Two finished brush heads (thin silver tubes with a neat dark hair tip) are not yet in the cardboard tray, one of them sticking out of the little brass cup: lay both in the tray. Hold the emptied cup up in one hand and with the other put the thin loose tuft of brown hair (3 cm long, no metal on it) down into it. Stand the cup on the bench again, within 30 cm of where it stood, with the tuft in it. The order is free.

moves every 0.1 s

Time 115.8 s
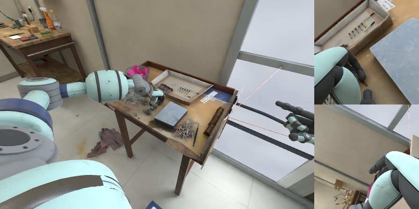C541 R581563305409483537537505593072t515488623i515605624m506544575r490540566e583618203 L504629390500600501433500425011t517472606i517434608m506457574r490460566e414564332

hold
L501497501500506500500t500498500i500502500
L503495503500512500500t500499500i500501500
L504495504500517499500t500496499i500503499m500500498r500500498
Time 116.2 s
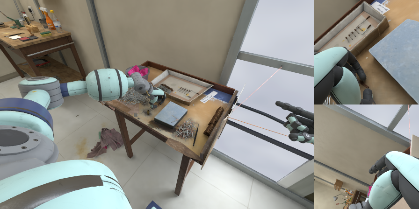C541 R581563305409483537537505593072t515488623i515605624m506544575r490540566e583618203 L505629391500600500426500433010t517471606i518435608m506457574r490460566e414564332

L502497503500521500500i501504498m500500497r500500497
L500499503500524500500t500498500i500502500m500500501r500500501
L500499504500527500500i500501500m500500502r500500502
L500499505500528500500t500501500i500500501
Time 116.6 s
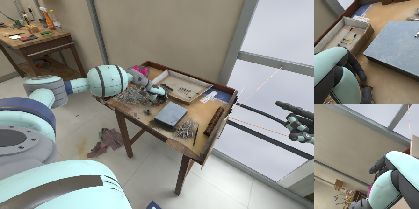C541 R581563305409483537537505593072t515488623i515605624m506544575r490540566e583618203 L505628392500600500409500459006t517468606i518438607m506457573r490460565e417564334

L501499504500527500500i500501500
L501498503500523499500i500500501
L501498502500520499500
L500498501500516500500
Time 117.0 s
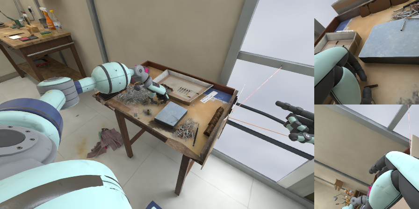C541 R581563305409483537537505593072t515488623i515605624m506544575r490540566e583618203 L506628394500600500400500495007t517469606i518437608m506457574r490460566e424567336

L500499500500512500500t500500501
L499499500500506500500
hold
L499499498
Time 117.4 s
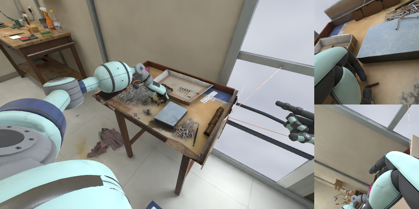C541 R581563305409483537537505593072t515488623i515605624m506544575r490540566e583618203 L506628395500600499400500503007t517469607i518437608m506457574r490460566e427568337

hold
hold
L499500499501501500500
L498501500501502500500
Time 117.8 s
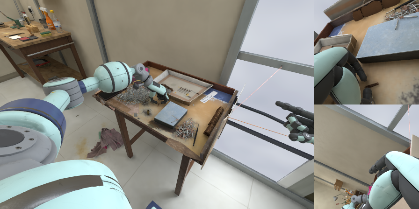C541 R581563305409483537537505593072t515488623i515605624m506544575r490540566e583618203 L506629395500600500400500504007t517469607i518437608m506457574r490460566e427568337

L498503500
L499503499
L499503498
L499503498
L499499498
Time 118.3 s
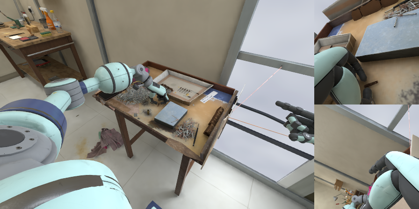C541 R581563305409483537537505593072t515488623i515605624m506544575r490540566e583618203 L506630395500600500400500504007t517469607i518438608m506457574r490460566e428568337

hold
hold
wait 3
R499499499 Lt500499500i500501500
Lt500495500i500505500
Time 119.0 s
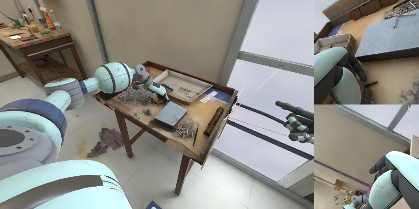C541 R581563305409483537537505593072t515488623i515605624m506544575r490540566e583618203 L506629395500600500400500504007t517469607i518438608m506457574r490460566e428568337

hold
Li500505500
Li501505500
Lt500499500i501505500
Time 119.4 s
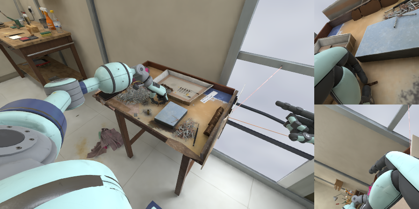C541 R581563305409483537537505593072t515488623i515605624m506544575r490540566e583618203 L506629395500600500400500504000t517464607i518443608m506457574r490460566e428568337

Lt500498500i501505500
Lt500497500i500504500
hold
Lt500500499i500501499
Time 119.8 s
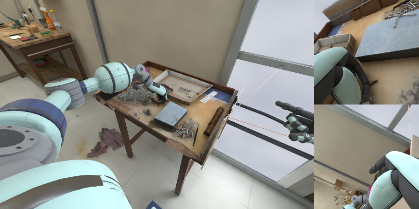C541 R581563305409483537537505593072t515488623i515605624m506544575r490540566e583618203 L506629395500600500400500504000t517462607i519448609m506457574r490460566e428568337

Lt501498498i501503498m500500499r500500499
L499500499t501496497i501504497m500500497r500500497
hold
R499499499t500501500i500499500 Lm500500497r500500497
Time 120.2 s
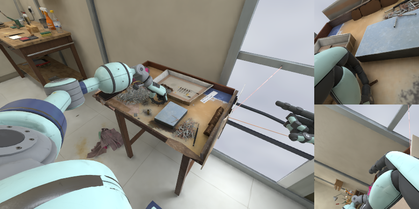C541 R581563305409483537537505593072t515488623i515605624m506544575r490540566e583618203 L506630395500600500400500504000t518463606i519448608m506457571r490460563e428568337

R498497502t500504501i500496501 L499494499m500500497r500500497
R498494507500500499500t500507501i500493501 L499487499m500500497
R497492509500499498500t500509501i500491501 L499476499500497500500m500500497r500500497
R497492510t500511501i500490501 L500468498500493500500
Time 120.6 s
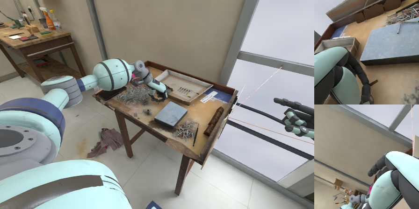C541 R580561308408484537536505593059t515497624i516596625m506544575r490540566e584617205 L506623395500600500400500501000t518463606i519448608m506457567r490460560e426566337

R496491511499499499500t500509499i500490497 L504462495497487499500m500500497r500499498
R496489513499500498500t500510493i500490491 L510461489494481496500
R496488516499499497500t500511486i500490486 L517462484491477494500
R495487517t500511484i500491486 L522465480488476492500m500499499r500499499
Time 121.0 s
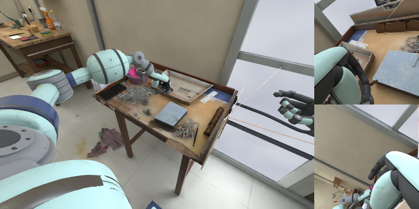C541 R579556314407487535535505594036t516511615i516581614m506544575r490540566e588614212 L511608390507599491404504474000t518463606i519448608m506457565r490459558e421561336

R495486519499499498500t501509488i501491491 L524467478486475491500
R495485520499499497500t501509494i501491496 L523468477486474491500
R494484521499499496500t501509498i501490499e513481527 L523468477486475491500e502494503
R494484522499499497500t501510500i501490500e517478524 L523468476486475490500
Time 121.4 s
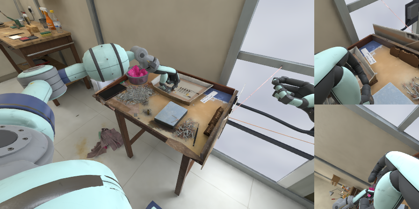C541 R577551323406491534533505594019t517522606i517569608m506544575r490540566e592608221 L522594380525594477420507441000t518463606i519448608m506456564r490458557e417557336

R494484523499499497500t501509500i501495500e515477524 L523467476485476489500
R494484522499499497500i501495500e510478526 L522467476484478487500
R493484521499499497500t500504500e509477525 L521467477484480484500
R492485521499500497500t499497499i500495498m500500499e512475521 L520468477484482482500
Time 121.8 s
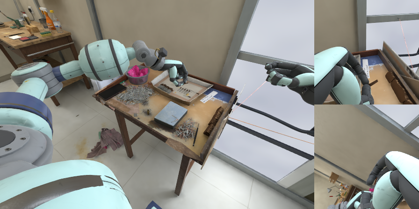C541 R575545333405495532532505595008t517531607i518563608m506544574r490540566e597599229 L532580370551580469443505418000t518463606i519448608m506456564r490458557e415555335

R492486520499500497500t500495500i500499500m501500500e509476520 L518467477484485479500
R491488518499500498500t500499500m501500500e507478519 L517468478484487477500
R489490515499499498500t501503500m500500501e507480516 L515471479485490476500
R488492512t500505500m499500500e504484514 L514473480486493475500
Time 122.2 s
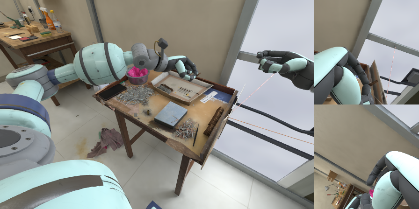C541 R571540341405499531531505595009t518529606i518563608m507543574r490540566e602591235 L541566361578552465458501409000t518463606i519448608m506456564r490458557e412556333

R488493510500500499500t500508497i501492496m499500498r500500499e499489514 L513473481487494473500
R487494509500500499500t499500500i500499500m499500500r500500501e499489512 L514474480487494473500
R488496506t500499501i500501501m500500501r500500501e502489509 L516474480487495474500
R490497503i499504502e502491506 L517474480488495476500
